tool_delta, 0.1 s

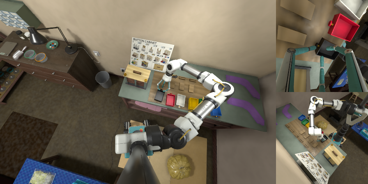R 235 954 388, -11 95 -29, -36 -31 -88, 41, tips 0 -31 200, 21 12 200, -22 12 200. Base. Camera 1031, 0 94 35, 100 0 0

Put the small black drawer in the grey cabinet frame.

R502496510500500498501t500500500i500500500m500500500 B500500500
